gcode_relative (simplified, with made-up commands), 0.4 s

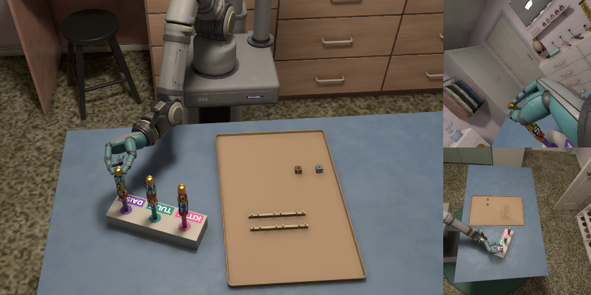R 604 -244 1016, 100 1 -4, 1 -100 1, 3, tips 12 28 104, 13 51 105, 5 37 56. Base. Camera 1371 -81 1852, -70 5 -71, 8 100 0

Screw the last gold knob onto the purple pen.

G91 G1 X0.5 Y2.0 Z-1.8 A0.3 B0.0 C-28.7 S0.0
M100 (thumb) 0.9 -1.0 0.7
M100 (middle) 0.1 0.1 -1.4
